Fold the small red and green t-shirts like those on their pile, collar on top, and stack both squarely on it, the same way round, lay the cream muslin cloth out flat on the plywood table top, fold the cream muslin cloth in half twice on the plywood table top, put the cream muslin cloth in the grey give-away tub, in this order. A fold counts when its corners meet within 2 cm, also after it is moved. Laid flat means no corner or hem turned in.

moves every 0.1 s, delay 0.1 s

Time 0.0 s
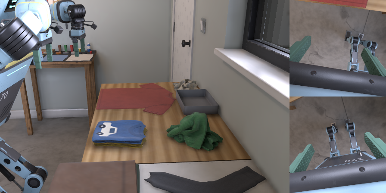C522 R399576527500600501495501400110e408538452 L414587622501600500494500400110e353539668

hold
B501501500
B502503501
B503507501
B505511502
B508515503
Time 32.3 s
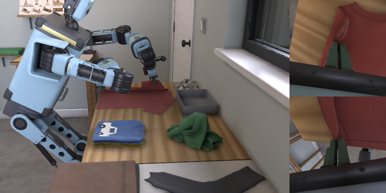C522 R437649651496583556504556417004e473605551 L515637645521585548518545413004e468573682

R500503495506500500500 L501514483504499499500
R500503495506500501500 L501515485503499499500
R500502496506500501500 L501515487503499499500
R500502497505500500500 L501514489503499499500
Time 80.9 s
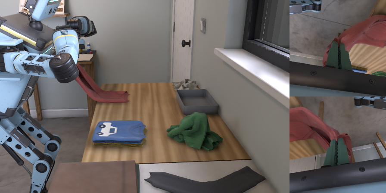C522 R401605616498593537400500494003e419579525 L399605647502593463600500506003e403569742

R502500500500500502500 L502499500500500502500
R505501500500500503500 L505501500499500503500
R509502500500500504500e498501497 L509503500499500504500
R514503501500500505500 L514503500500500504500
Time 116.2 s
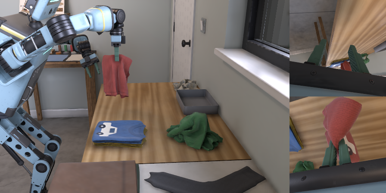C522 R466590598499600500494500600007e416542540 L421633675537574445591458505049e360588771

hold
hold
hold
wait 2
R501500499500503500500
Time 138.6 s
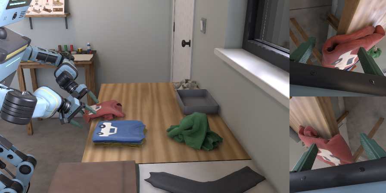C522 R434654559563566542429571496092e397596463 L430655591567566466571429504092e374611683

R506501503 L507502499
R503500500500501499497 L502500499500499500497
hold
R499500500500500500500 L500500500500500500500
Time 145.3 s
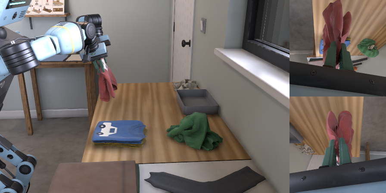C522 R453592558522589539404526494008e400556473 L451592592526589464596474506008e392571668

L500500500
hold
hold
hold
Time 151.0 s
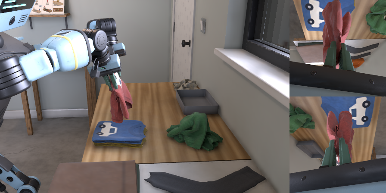C522 R473592499524590537403526501008e414556418 L473592532524589462597474499008e420571612

hold
R507500500500500500500 L507500500
R514500500500500499500 L513500500500500499500
R517500501 L517500500
R517500501500500499500 L517500500500500499500
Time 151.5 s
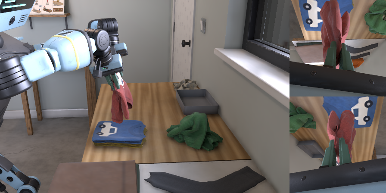C522 R476592499525589537404527501008e415557420 L477592532524589462596473499008e421571610

R518500500500500498500 L517500501500500498500
R519500500 L518500500
R519500500500500498500 L519500500500499499500
R519500500 L519500500500499498500
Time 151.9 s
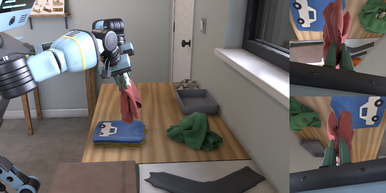C522 R484592499527589537404529500008e417558425 L484592533526589462596471499008e422570606

R520500500500500498500 L519500500
R520500501 L519500501500500498500
R520501500500500498500 L519500500500500498500
R520501500501500498500 L520500500499500498500
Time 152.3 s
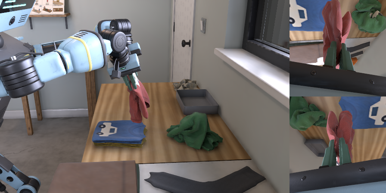C522 R493592499529588537405531500008e420559431 L493592533529588463595469500008e424570601

R520501500501500498500 L520501500499500498500
R520501501500500498500 L519501500500500498500
R520502501 L519502500
R520503500500500498500 L520503500500499498500
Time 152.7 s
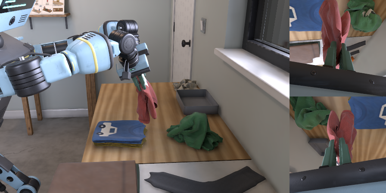C522 R502593499531587538406534499008e422561438 L501593533531587463594466500008e425569595

R521506500 L521506500
R521508501500501498500 L520508500500500498500
R518509501 L518509499
R514510500500500498500 L514510500500500498500
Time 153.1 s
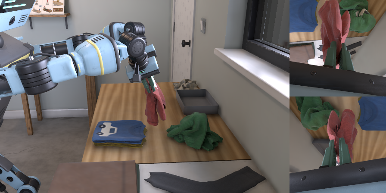C522 R510596499533587537407536500008e424564448 L510596533533587463593464500008e426569587

R508512500 L508511500
R503513500500500499500 L503513500500500499500
R499513500500501499500 L500513500500500499500
R498513500500500498500 L498513500500500498500
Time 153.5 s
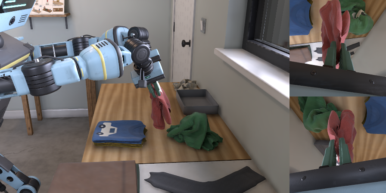C522 R513601499535586537407538500008e424567448 L513601533535586463593462500008e426572587

R496509500 L496510500
R494505500500500499500 L494505501500500499500
R490502499 L490502500500500499500
R485501499501500499500 L486502500500500499500
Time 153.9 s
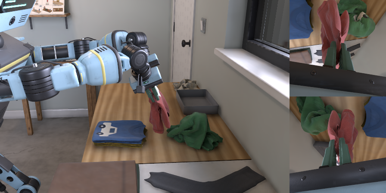C522 R511604499537585537408540499008e424568441 L511604533537585463592460500008e426575592

R482500499500500499500 L483501500500500499500
R481501500500500499500e494494477 L481501501500500499500
R481501500500500499500e494494480 L481501501500500499500
R482501499500500499500e494496481 L483501501
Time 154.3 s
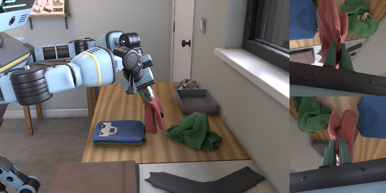C522 R504605499538584538409541500008e421566431 L503605533539584463591459501008e424577602

R484502499500500499500e495498484 L485502500500501499500
R487499500e495497487 L486500499
R487503500500500499500e495498488 L486503500500500499500
R487504500500500499500 L488504501
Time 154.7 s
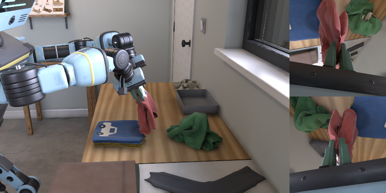C522 R497605499540584538410543500008e419565425 L497605533540584462590457500008e422578607

R488502500500500499500 L489502500500500498500
R489501499500500499500 L489501500
R489503500500500499500 L489503500501500499500
R490503500500500498500 L490503500501500499500
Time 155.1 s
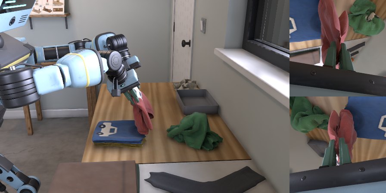C522 R492607499541583537410544499008e417564421 L492607533541583462590455501008e421579611

R491503500 L491503500500500498500
R491503500501500499500 L491503500
R492503499 L492503501500500499500
R493503499500500499500 L493503501
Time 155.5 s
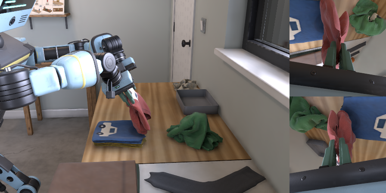C522 R488608499543582538411546500008e416564418 L488608533543582463589454500008e420580614

R496501500 L496502500
hold
hold
hold
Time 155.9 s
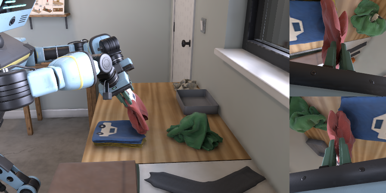C522 R486608499543582538412547499008e416564417 L486608533543582463589454501008e419580615

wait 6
L500500500500500499500
hold
hold
hold
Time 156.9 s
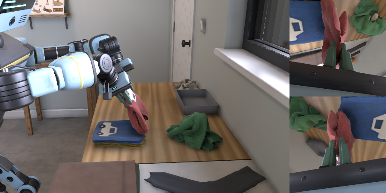C522 R486608499543582538412547499008e416564417 L486609533544582463588453501008e419580615

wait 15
R496501500500500499500 L496501500
R491502499500500498500 L491502500500500499500
R488503499 L489503501500500498500
R488503500500500498500 L488503501500500498500
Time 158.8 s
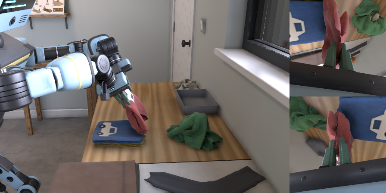C522 R483609499544581538412548499008e415564415 L483609533545581463588452501008e418581617

R488504500500500498500 L488504500500500498500
R487505499500500498500 L488505500501500497500
R487506499500500498500 L487506500
R486506500500500497500 L486507500500500498500e495501508
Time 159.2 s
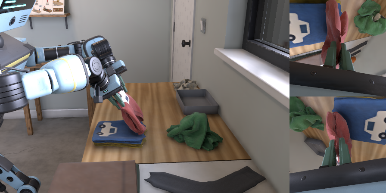C522 R478611499547580538414551499008e413564412 L478611533547580463586449500008e417582620

R486507500500500497500 L486508501500500497500
R486509500500500497500 L486508501500500497500
R486511499500500497500 L486510500500500497500
R486510499501500497500e496503493 L487511500500500496500
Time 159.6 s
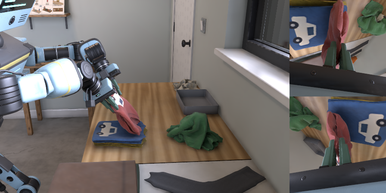C522 R472615499550578538416555499008e411565409 L471615533551578463584446501008e414584623

R486511500501501496500e497502495 L487512500500500496500
R487512500500501496500 L487512501500500496500
R487513500500500496500 L488513501501500496500
R488515499500500496500 L489516500501500496500
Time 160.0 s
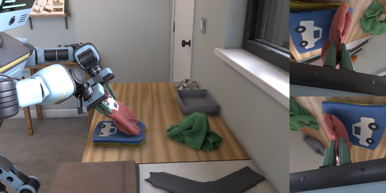C522 R466620499555575538419559500008e410567406 L466620533555575463581441500008e412588626

R490514499500500496500 L490514500500500496500
R491514500500500496500 L491514500500500496500
R492514500500500495500 L492515500500500495500
R492515499500500495500 L492516500500500495500
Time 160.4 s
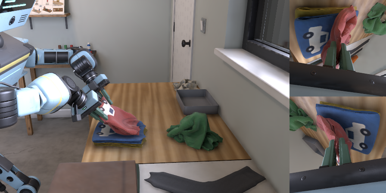C522 R462627499559571538423564500008e410573405 L461627533559571463577436500008e410592628

R493515499500500496500 L493515500500500496500
R493514500500500496500 L494514500500500496500
R494513500500500497500 L495514501500500497500
R495513500500500497500 L496513501500500497500e497507501
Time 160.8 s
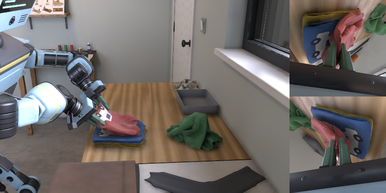C522 R458633499563568538426568500008e410579404 L458633533563568462574432500008e409597629

R496512500 L496512500501500497500e498506501
R496512500501500498500 L496512500e498507500
R496510500501500497500 L496511500500499498500e498508499
R496509500 L497510501500499498500
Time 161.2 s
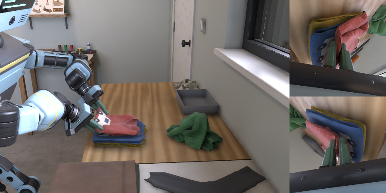C522 R457638499565566538429570500008e410584404 L457638533565566463572430500008e408600629

R498505500 L499505501500500498500
R500502500
L500500500
hold
hold
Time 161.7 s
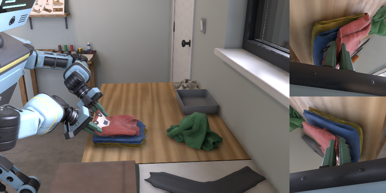C522 R456640499565566538429570500008e410585404 L456639533566565463571429500008e407601629

hold
R502493499500500501500e501490502 L501494500500500502500
R503487499499500502500 L503487500500500503500
R504484500499500504500 L504483500500500504500
R504483500500500504500 L504483500500500504500
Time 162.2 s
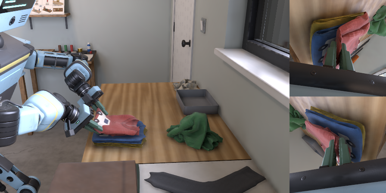C522 R457635499563568537427568500008e410580404 L457635533563568463574432500008e408598629

R505481500500500504500 L505481500500500504500
R505480500500500505500 L505480500500500505500
R506480500500500505500 L506479500500500505500
R507480500500500505500e499480502 L506479500500500505500e505482497
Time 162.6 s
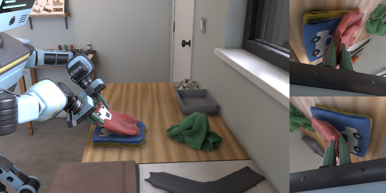C522 R459628499558572537422563500008e410573405 L459628533559572463578437501008e410592628

R508478500500500506500 L508478500500501506500
R509477500500500506500 L510477500500501506500
R510477500500500506500 L511477500500500506500
R511476500500500506500 L513476500500500506500
